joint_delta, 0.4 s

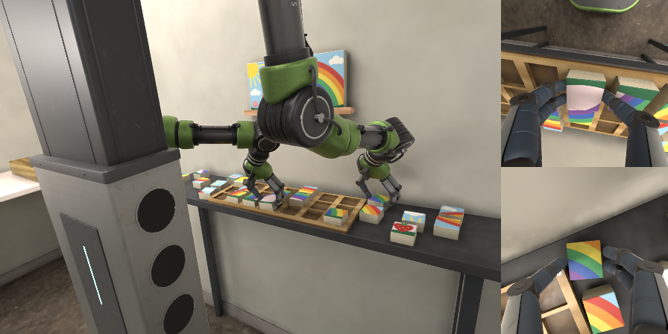R joints 19 -1 81 45 -67 68, 521 -297 34, 34 -11 -93, -31 -95 0, 53, tips 0 -36 146, 12 35 146, -12 34 146. L joints -51 -4 88 -32 -102 -35, 361 -1 43, 26 -11 -96, 1 99 -11, 45, tips 0 31 145, 12 -31 147, -12 -31 147. Torso joints 816. Base. Camera -329 -454 408, 77 57 -29, 57 -82 -10

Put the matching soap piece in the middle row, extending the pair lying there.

R500503484504510490501t500500500m500500500 L504561417497448461485t500487497i500511498m500511498 B500500500
